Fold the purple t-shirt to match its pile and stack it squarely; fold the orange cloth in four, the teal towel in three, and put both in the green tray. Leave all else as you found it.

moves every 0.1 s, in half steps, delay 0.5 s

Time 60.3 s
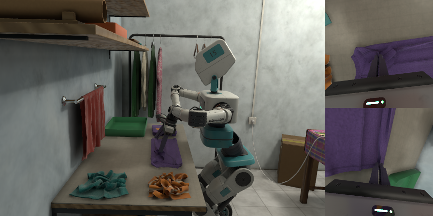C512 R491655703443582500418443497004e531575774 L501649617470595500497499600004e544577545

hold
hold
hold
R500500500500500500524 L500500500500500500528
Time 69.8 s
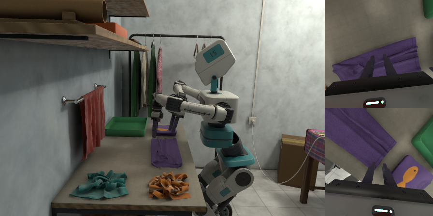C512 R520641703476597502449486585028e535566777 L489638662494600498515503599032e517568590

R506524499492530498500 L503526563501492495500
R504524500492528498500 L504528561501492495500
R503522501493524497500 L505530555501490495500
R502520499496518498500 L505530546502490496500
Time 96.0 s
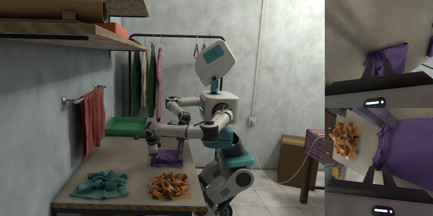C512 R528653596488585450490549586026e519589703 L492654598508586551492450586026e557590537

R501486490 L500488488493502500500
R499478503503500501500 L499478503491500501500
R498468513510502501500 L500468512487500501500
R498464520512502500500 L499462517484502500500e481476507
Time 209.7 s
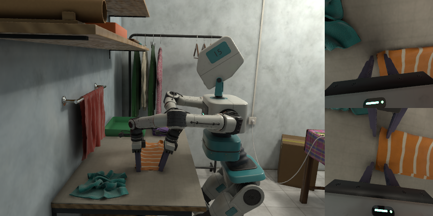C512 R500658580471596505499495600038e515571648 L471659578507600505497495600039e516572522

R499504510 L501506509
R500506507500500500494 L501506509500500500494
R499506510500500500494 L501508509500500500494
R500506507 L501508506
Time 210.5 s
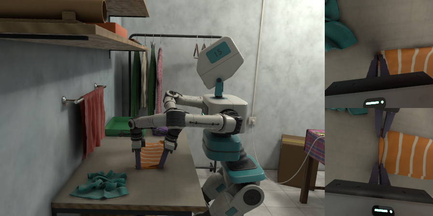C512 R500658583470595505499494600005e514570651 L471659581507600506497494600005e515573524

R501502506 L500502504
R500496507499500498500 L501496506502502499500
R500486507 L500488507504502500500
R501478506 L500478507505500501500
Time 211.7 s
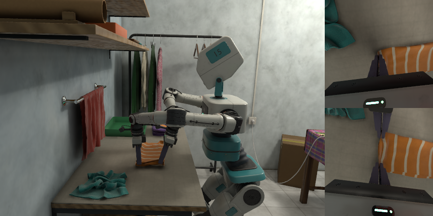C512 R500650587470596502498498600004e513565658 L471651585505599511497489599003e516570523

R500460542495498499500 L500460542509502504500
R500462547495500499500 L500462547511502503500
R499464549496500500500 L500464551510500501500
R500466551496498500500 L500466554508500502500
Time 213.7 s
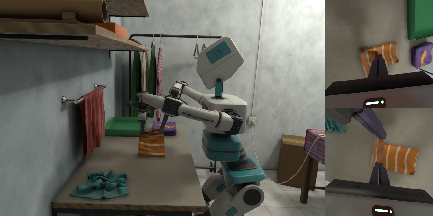C512 R500623643469593481493518598004e538562729 L471624641497591542503458591003e512564548

R501522556496498500500 L501520556509502504500
R500526554496500500500 L500526554511502503500
R500530551496500500500 L500532551510500501500
R500532547496500500500 L500534547508500502500
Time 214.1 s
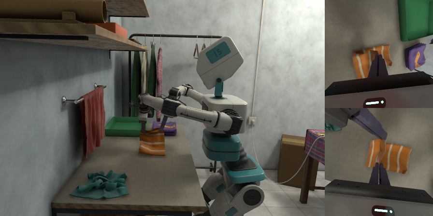C512 R500626656469592477492522597004e551570740 L472627655495587548504452588003e511567556

R500536542496498500500 L501536544509500504500
R499536538496498500500 L500536539509500504500
R502538534494500501500 L499536533509500504500
R501538529494500501500 L501538529509500504500
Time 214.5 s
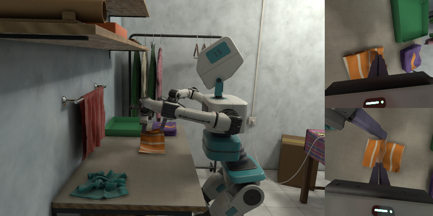C512 R500631668469591473491525596004e565577747 L472632667495584554506446584003e511572564

R500538528496498500500 L499538526509500504500
R500538523496498500500 L500538523508502502500
R501536518 L501536518508502502500
R500532516498500501500 L501532513507500503500
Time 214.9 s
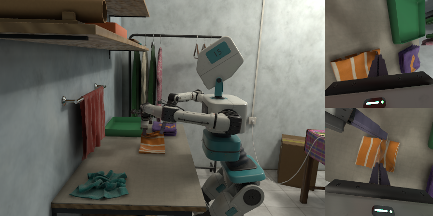C512 R501639676469590469490529595004e575581750 L472640675493580559507441580003e511579569

R500526512498500501500 L499526510505500501500
R501524509497500499500 L501522509
R500518504497500499500 L499518505503500501500
R499514503498500501500 L499514503
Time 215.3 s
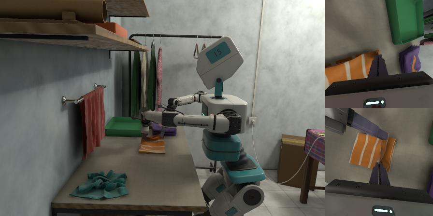C512 R501648681469589465489533594004e581583750 L472648681492576564509436577003e511586571

L501508502503500501500
hold
L500500500
hold
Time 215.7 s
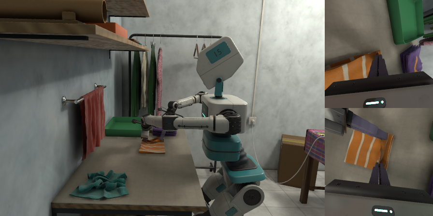C512 R501653683469588464489534593004e583584751 L472653682491574566510434575003e512590572

hold
hold
R500500500500500500516 L500500500500500500517
hold
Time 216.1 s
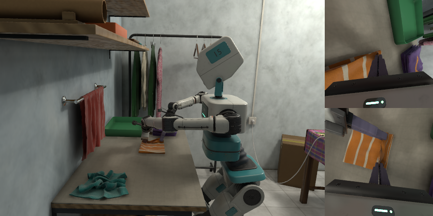C512 R501654683468588464489534593004e583584751 L472654682491573567510433574003e512591571

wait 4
L499500503
R500502504 L500500504
R501502509 L500500507501500502500
R500504512 L500500512504500502500
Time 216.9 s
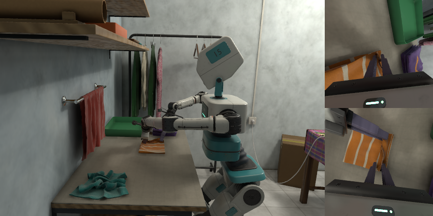C512 R501654683468588464489534593020e583584751 L472654682491574567510434574020e512591571

R501504513 L499500514504500502500
R500502516 L500498516504500502500
R501500521 L500496519504500502500
R499498522 L499498522504500502500
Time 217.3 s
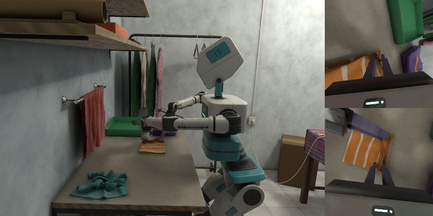C512 R501654684468588464489535593020e584584751 L472654683491573567510433574020e512591572

R500498519 L501498521504500502500
R499496514 L502496515504500502500
R501488509 L499488505499498503500
R499476503503500498500 L499478498494496501500
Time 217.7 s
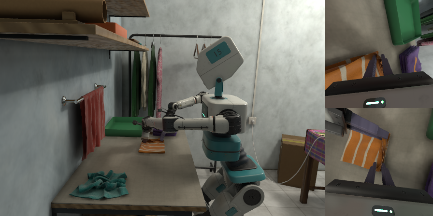C512 R501654688468588464488535593020e586584751 L472654687490571570511431572020e513592574

R500464500505502497500 L499466491490494499500
R499454498506502499500 L501458486489492497500
R501452497506502499500 L500456481487494498500
R500456496505502497500 L501460478488494500500
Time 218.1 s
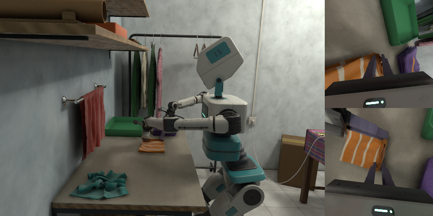C512 R501653691468588464489535593020e588584751 L472653690488570571512430571020e513592576

R499466494505502497500 L500468477490494499500
R498476492505502497500 L499478475487494498500
R496484489503502498500 L496486474487494498500
R491486485504502500500 L498488473489494497500
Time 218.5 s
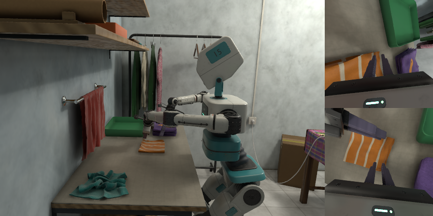C512 R501644691469590468490531595020e586584751 L472644687485575564508436577020e513582576

R489488478506502499500 L495488468489492497500
R487488475505502497500 L493488462488494500500
R487490475505502497520e457484491 L492488460488494500520
R485490474506502499500e457482491 L491488459487494498500
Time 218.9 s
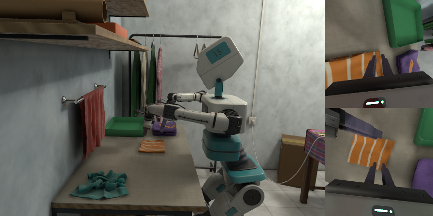C512 R500638689470591471492528596020e583583751 L472639683483580557505442582020e513576575

R483492473e458480488 L489488455489494497500
R484492470503502498500e455486487 L488490453489494497500
R481492469505502497500e447484483 L488490449487494498500
R480494467505502497500 L486490445487494498500
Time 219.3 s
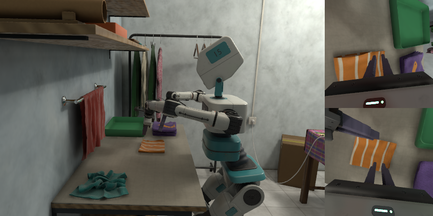C512 R498636685472593475494524597020e576581750 L471637675481585550500449586020e513571574

R477492465506502499500 L485490444488492500500
R476492463 L483492440488492500500
R475492462504502500500 L482492436487494498500
R472492461506502499500 L481492434489494497500
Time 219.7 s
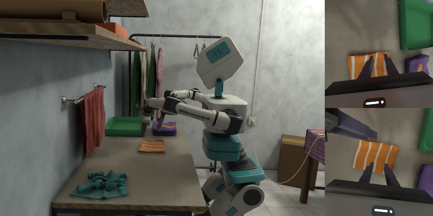C512 R494634678473594480496520598040e563577746 L468634664480589540495458591040e513565569

R468492459506502499500 L479492431489494497500
R466492455503502498500 L478492429487494498500
R465494453503502498500 L478494425487494498500
R464494452506502499500 L476494421487494498500
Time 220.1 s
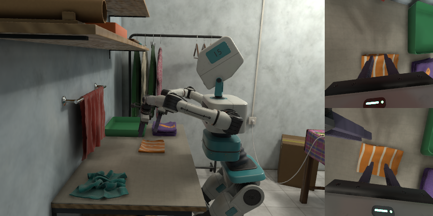C512 R489632670474595484498516599040e551573741 L465632651479593531489466594040e513561563

R460494449506502499500e448478445 L475494419488494500500e504484467
R459494448504502500500 L476494417488492500500e505484466
R458494446504502500500 L473496413487492498500e505490466
R455496445504502500500 L471496410489494497500
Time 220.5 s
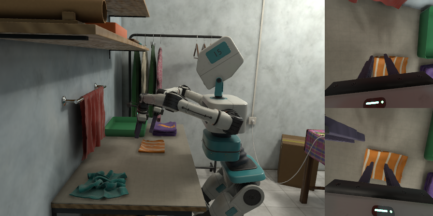C512 R481630660475596488500512599040e539569732 L460630635479595522485475595040e513559556

R454498443504502500500 L470496408489494497500
R452496440504502500500 L471496405487494498500
R450496437504502500500 L469496402487494498500
R447498436504502500500 L469498397488492500500
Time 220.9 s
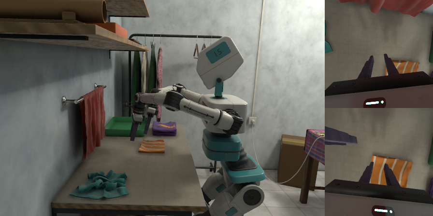C512 R473629649477597492501508600040e527565718 L454629617478597512479483596040e514556549

R449498439504500500500 L469500402488494500500
R454498443504500500500 L471500410488494500500
R462498453503502501500 L476500426490494499500
R469500465503502501500 L482500443
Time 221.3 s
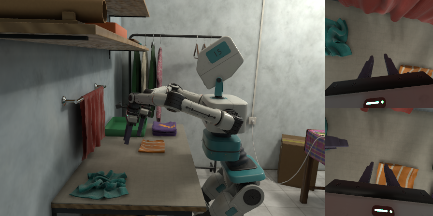C512 R462629636478597496503504600040e518564702 L448628596480598503475491596040e515556541

R480498479 L489498467496498500500
L496498486
hold
L500500500500500500500
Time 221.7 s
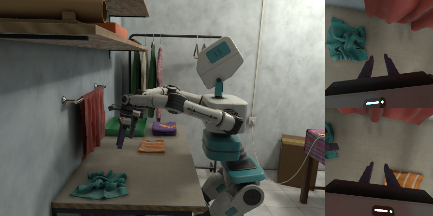C512 R453628624480598500504501600040e513565683 L442628577480598495470499596040e515557536

hold
hold
B500500504
B500500516
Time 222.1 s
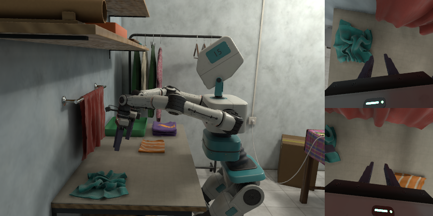C512 R450628621479598501504500600040e512565678 L440628572480598493470501595040e516557534

B500500532
R500500496 L501500497 B500500547
L501500497 B500500559
L501500497 B500500566
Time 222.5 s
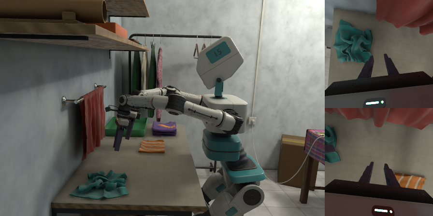C512 R450628620479598500504500600040e512565678 L440628572480598493469501595040e516557534

B500500568
B500500565
R500500500 B500500557
B500500546
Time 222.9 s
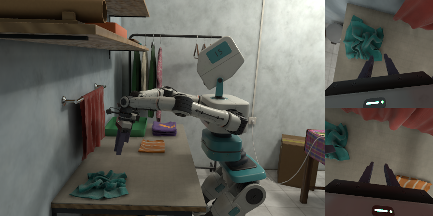C512 R450628604479598498493500600040e507565671 L446628555481598491459501591040e523557527

B500500531
R499500503 L499500503 B500500515
R498500504 L498500504
hold
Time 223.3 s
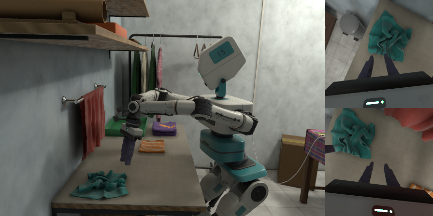C512 R456628572480598494472500596040e496565646 L462628522483598487440500580040e546557511

hold
hold
R495516499 L495516499501502502500
R486534497497500499500 L486534497
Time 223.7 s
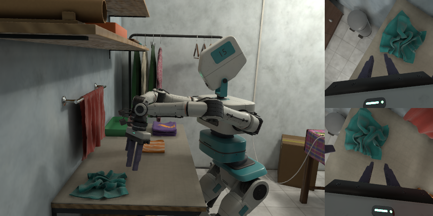C512 R458628563480598493466500594040e494565640 L468628515484598486436500577040e552557508

R481550495 L480552494503504501500
R476558496496498498500 L477560493504506502500
R478560495496498498500 L480560494505506504500
R481556495495500499500 L481556492505506504500
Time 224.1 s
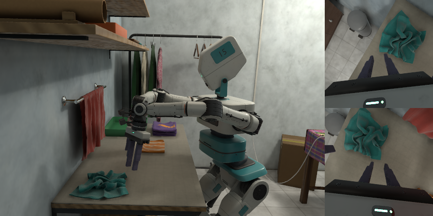C512 R457629564480598492466500594040e494566640 L467629515483598487436500577040e551558508

R485550495 L484550493
R486548497497500499500 L488548496502504503500
R488544496 L491544496
R491540496 L494540494
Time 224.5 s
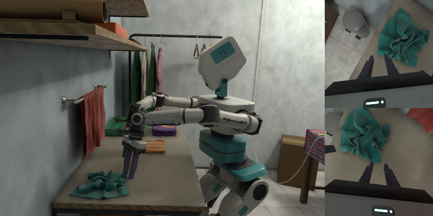C512 R453639563482598490465503594040e493571640 L463639514482598489439497579040e549564509

R495532499 L495530496
R497522499498500501500 L496520498
R499510498 L499510498
hold
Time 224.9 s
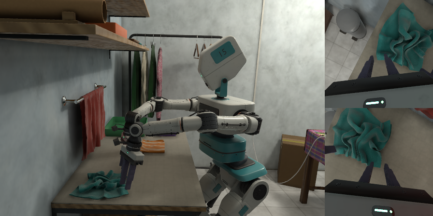C512 R450651562483598488466505594040e492578639 L460651512480598492441494581040e547571509

R500500500
hold
hold
R499502498 L500502500
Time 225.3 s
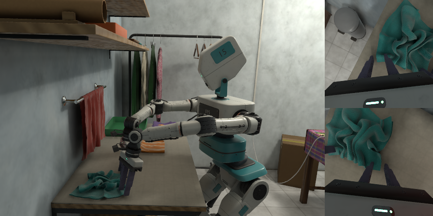C512 R449657561482598487466506594040e492582638 L459657512480598492442494581040e546576509

R499506498 L498504501
R499512498 L498510501
R498516501 L500512500
R500510500
hold
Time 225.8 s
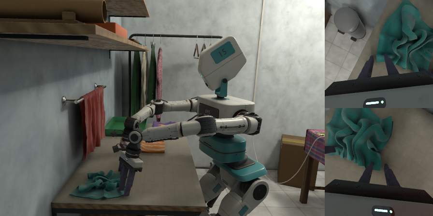C512 R449657561482598487466506594040e492582637 L459657512479598492441494581040e546576509

R500508500 L500506500
hold
L499506498
hold
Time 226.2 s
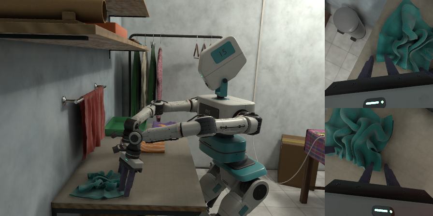C512 R449659561482598487465506594040e493583637 L459657512479598492442494581039e546576509

hold
R500508500500500500493 L500508500499500498494
hold
hold
hold
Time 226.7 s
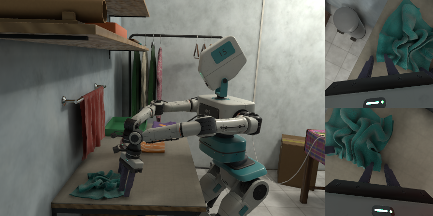C512 R449659561482598487465506594040e493583637 L459657512479598493442494581039e546576509

hold
L497502499500500500500
R499508503502500499493 L497502499500500500493
hold
R499508503 L500504500
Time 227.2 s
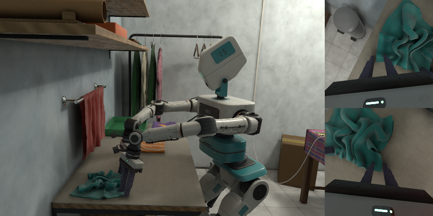C512 R449659561482597487465506594033e493583637 L459658512480598492442494581033e546577509

hold
L499506498
R499510503
R498510504502500499493 L497506499500500500493
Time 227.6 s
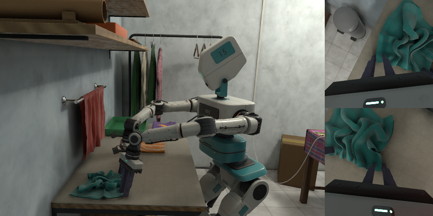C512 R449659561482598487465506594026e493583637 L459658512480598492442494581026e546577509

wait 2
R499512503501500502504 L499508498500500500504
R499512503501500502505
hold
R498510504503500498490 L501508497499500498493
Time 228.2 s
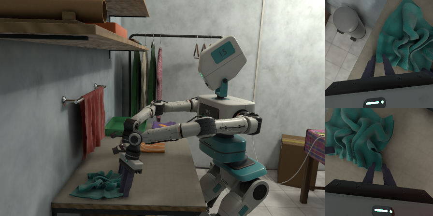C512 R449659561483598487465507594027e493584637 L459659512479598493442494581026e546577510

hold
R499510505
L501510497
L501510497
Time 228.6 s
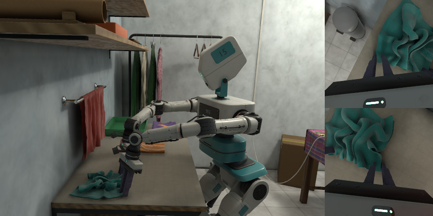C512 R449659561482597486465507593022e492583637 L459659512479598493442493581020e546577509

hold
R499510505503500501493 L502508496499500498493
R499512505503500501493 L502510496499500498493
R499512505503502501493 L502510496
